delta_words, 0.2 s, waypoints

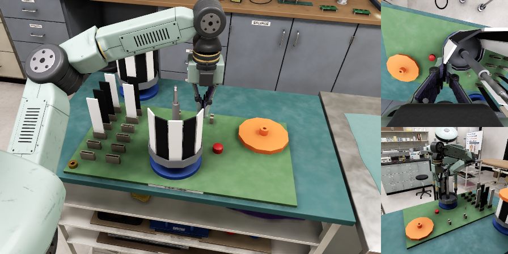R 46 480 636, 0 100 0, -100 0 -2, 3. Base. Camera 693, 2 65 76, 100 -3 0

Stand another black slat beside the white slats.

R open 12
